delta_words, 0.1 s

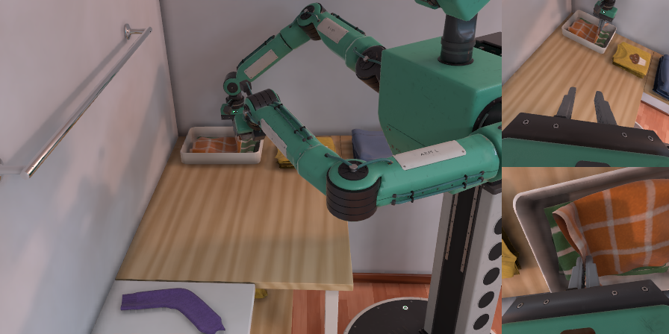R -102 961 1856, 2 100 -1, -99 2 10, 3. L -38 705 1356, -17 72 67, 97 0 24, 33. Base. Camera 1807, -3 51 86, 100 6 0

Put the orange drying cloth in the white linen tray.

R right 6 down 6 tipleft 5 close 3 L right 0 B500500500
